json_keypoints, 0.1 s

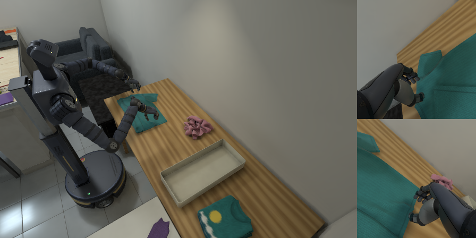R 571 -182 876, -1 0 -100, 100 8 -1, 38, tips 15 20 125, 21 74 126, 4 73 125, -12 73 122, -28 75 109. L 575 201 884, -1 0 -100, -100 -8 1, 34, tips 15 -22 125, 21 -71 126, 4 -71 126, -13 -71 122, -28 -73 109. Base. Camera 265 -1228 1896, 33 64 -69, 89 -46 0
{"right": {"points": [571.7, -182.5, 996.3, 542.0, -184.7, 876.5, 600.1, -180.0, 876.2], "thumb": [15.0, 20.1, 124.5], "index": [20.9, 73.9, 125.8], "middle": [3.8, 72.8, 125.5], "ring": [-12.3, 73.0, 121.7], "little": [-27.5, 74.6, 109.2]}, "left": {"points": [576.0, 201.0, 1004.4, 548.6, 198.8, 884.6, 602.1, 203.3, 884.3], "thumb": [15.3, -21.9, 124.5], "index": [20.7, -70.7, 125.7], "middle": [4.1, -70.5, 125.5], "ring": [-12.6, -71.0, 121.8], "little": [-27.7, -72.6, 109.3]}, "base": [0.0, 0.0, 0.000]}

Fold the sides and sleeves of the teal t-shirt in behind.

{"right": {"points": [588.2, -181.5, 997.8, 560.7, -183.6, 877.9, 615.1, -179.1, 877.7], "thumb": [15.0, 20.7, 124.6], "index": [21.0, 70.5, 125.8], "middle": [3.8, 70.7, 125.4], "ring": [-12.4, 70.6, 121.7], "little": [-27.4, 72.6, 109.3]}, "left": {"points": [604.8, 194.4, 1007.2, 579.2, 192.4, 887.2, 630.4, 196.7, 887.2], "thumb": [15.3, -23.3, 124.5], "index": [20.7, -70.1, 125.7], "middle": [4.1, -70.2, 125.6], "ring": [-12.6, -70.6, 121.8], "little": [-27.6, -72.1, 109.2]}}
